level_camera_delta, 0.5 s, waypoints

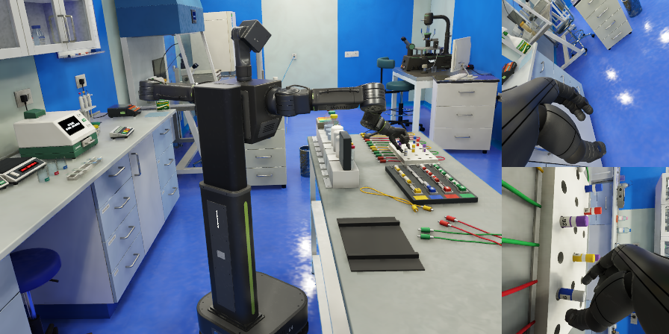R 646 560 1797, 41 75 -52, 83 -7 55, 23, tips 12 15 104, 12 64 105, 5 36 62, -9 35 54, -19 34 48. L -285 480 2263, -1 100 0, 10 0 -99, 36, tips 13 -15 105, 20 -64 105, 6 -64 105, -8 -34 55, -18 -33 50. Base. Camera 614, -2 32 95, 100 6 0

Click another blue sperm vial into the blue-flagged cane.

R502499498540512514499t500500500i500499500m500500500r500499501l500500500 L500500500500500500500t500500500m500499500r500500500l500500500 B500500500
